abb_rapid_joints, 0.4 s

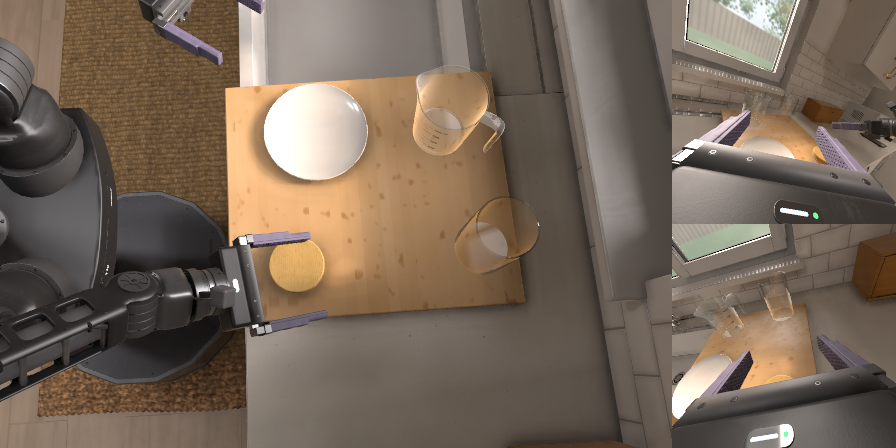R joints -67 -3 -55 141 36 -20 130, 547 -133 180, 84 17 -52, 17 -98 -5, 110. L joints -3 -10 -49 143 84 65 36, 449 265 226, 83 -55 -7, -54 -83 14, 110. Torso joints 586. Camera 580 -261 1021, 1 24 -97, 100 -6 0
T_ROB_R: MoveAbsJ [-66.7,-2.7,-55.3,141.4,36.5,-20.4,129.9], vmax, fine, tool0;
T_ROB_R: g_MoveTo 110.0;
T_ROB_L: MoveAbsJ [-2.5,-9.7,-48.7,143.2,84.1,64.9,36.2], vmax, fine, tool0;
T_ROB_L: g_MoveTo 110.0;
Set_torso [586.4];

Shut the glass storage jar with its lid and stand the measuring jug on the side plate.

T_ROB_R: MoveAbsJ [-70.6,17.7,-47.1,142.5,52.5,-28.9,142.7], vmax, fine, tool0;
T_ROB_L: MoveAbsJ [-2.5,-9.6,-48.7,143.1,84.0,65.0,36.3], vmax, fine, tool0;
